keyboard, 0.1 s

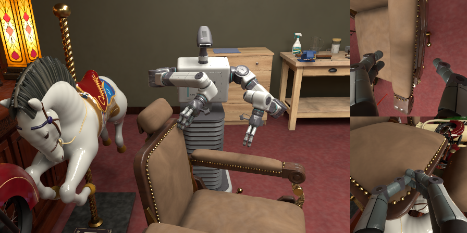R 13 573 1289, -59 56 -59, -26 -82 -52, 0, tips 0 -4 143, 12 1 146, -12 3 145. L 357 724 1396, -31 90 -30, 32 40 86, 101, tips 0 60 146, 12 -59 147, -12 -59 147. Camera 1648, -1 38 93, 100 3 0

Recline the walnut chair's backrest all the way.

R> a8 w3 thumb 0 -2 0 index 0 1 0 L> a3
